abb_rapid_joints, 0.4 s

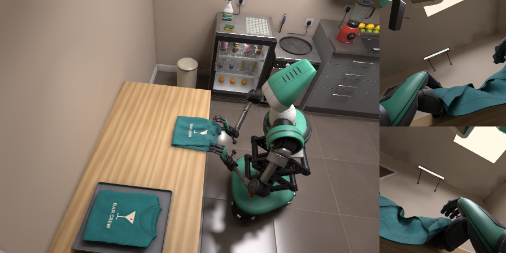R joints 38 42 -83 96 -114 -91 137, 464 -91 20, 95 24 17, -16 -9 98, 58, tips 15 10 124, 21 83 125, 4 83 125, -12 83 121, -28 86 109. L joints 37 40 -82 94 -114 -91 140, 465 92 13, 95 -24 18, 16 -11 -98, 3, tips 16 -35 125, 20 -53 126, 6 -53 126, -13 -47 122, -28 -49 110. Torso joints 152. Base. Camera 537 1141 1364, 5 -66 -75, -99 -13 5
T_ROB_R: MoveAbsJ [37.8,41.5,-83.3,96.4,-113.5,-90.7,137.4], vmax, fine, tool0;
T_ROB_R: g_MoveTo 57.8;
T_ROB_R: Set_thumb [15.1,10.1,124.0];
T_ROB_R: Set_index [20.6,82.7,125.1];
T_ROB_R: Set_middle [4.2,83.1,124.9];
T_ROB_R: Set_ring [-12.5,82.8,121.2];
T_ROB_R: Set_little [-27.9,85.6,109.1];
T_ROB_L: MoveAbsJ [36.7,40.2,-82.2,94.1,-114.2,-91.4,139.6], vmax, fine, tool0;
T_ROB_L: g_MoveTo 3.1;
T_ROB_L: Set_thumb [15.7,-34.7,125.3];
T_ROB_L: Set_index [20.4,-53.0,126.4];
T_ROB_L: Set_middle [6.0,-52.6,126.4];
T_ROB_L: Set_ring [-12.8,-47.2,121.8];
T_ROB_L: Set_little [-28.0,-49.0,109.6];
Set_torso [152.3];
Set_base [0.0,0.0,0.0];

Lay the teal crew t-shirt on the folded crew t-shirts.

T_ROB_R: MoveAbsJ [37.9,39.9,-83.3,95.9,-113.7,-90.2,136.5], vmax, fine, tool0;
T_ROB_R: g_MoveTo 57.7;
T_ROB_R: Set_thumb [14.7,9.8,124.0];
T_ROB_R: Set_index [20.6,82.8,125.1];
T_ROB_R: Set_middle [4.2,83.2,124.9];
T_ROB_R: Set_ring [-12.4,82.9,121.1];
T_ROB_R: Set_little [-27.8,86.1,109.5];
T_ROB_L: g_MoveTo 0.0;
T_ROB_L: Set_thumb [19.6,-74.3,105.5];
T_ROB_L: Set_index [19.1,-28.8,115.3];
T_ROB_L: Set_middle [5.1,-40.2,120.0];
T_ROB_L: Set_ring [-12.7,-46.4,121.5];
T_ROB_L: Set_little [-27.8,-49.8,109.6];
Set_base [0.1,0.0,0.0];
